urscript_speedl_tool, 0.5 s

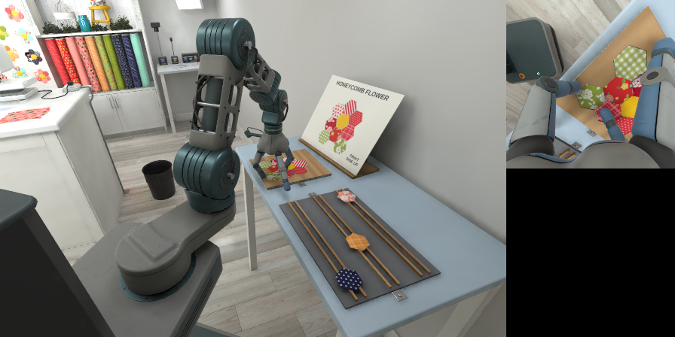R 51 503 787, 0 100 0, 95 0 31, 56, tips 0 -36 158, 122 0 140, 0 38 158, -122 0 140. Base. Camera 526, -2 52 85, 100 4 0

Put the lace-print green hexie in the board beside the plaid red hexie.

speedl(in_tool([-0.043, 0.005, -0.118, -0.19, 0.03, 0.01]), a=5)
rq_move(109)
set_thumb([0.000, -0.038, 0.000])
set_index([0.002, 0.000, -0.002])
set_middle([0.000, 0.034, 0.000])
set_ring([-0.002, 0.000, -0.002])
set_base([0.000, 0.000, 0.000])
